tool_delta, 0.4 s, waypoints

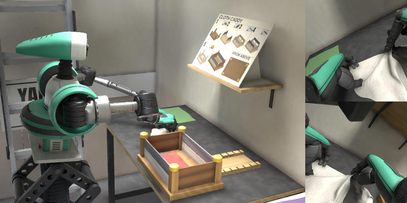R 117 798 1790, 37 89 28, 84 -45 29, 0, tips 14 39 125, 24 47 125, 7 49 126, -10 43 56, -22 42 51. L 72 844 1904, 10 97 -22, -92 1 -38, 40, tips 15 -19 124, 24 -74 125, 6 -74 125, -10 -40 66, -21 -39 60. Base. Camera 1660, 1 34 94, 100 -2 0

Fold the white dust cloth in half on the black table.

R497505521498500500500t506540477i492482490m496479487r499500500l500500500 L498500504499500500504t500500500i500500500m500494502r500501500l500501500 B500500500
